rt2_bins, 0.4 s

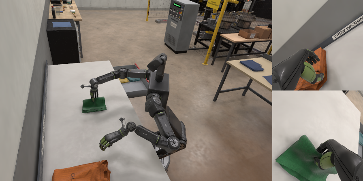R 595 -17 885, -16 31 -94, 44 -83 -35, 9, tips 16 40 122, 21 64 126, 4 65 124, -13 60 122, -28 62 109. L 326 518 960, 35 23 -91, -75 -51 -42, 43, tips 15 -18 124, 21 -76 125, 4 -76 125, -12 -76 121, -28 -79 109. Base. Camera 91 1290 2001, 7 -81 -58, -99 -14 8

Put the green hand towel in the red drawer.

0 110 141 172 104 115 129 254 128 128 128 128 128 128 128 128 128 128 128 128 128 128 128 128 128 128 128 128 128 139 128 128 128 128 128 128 128 128 128 128 128 128 128 128 128 128 128 128
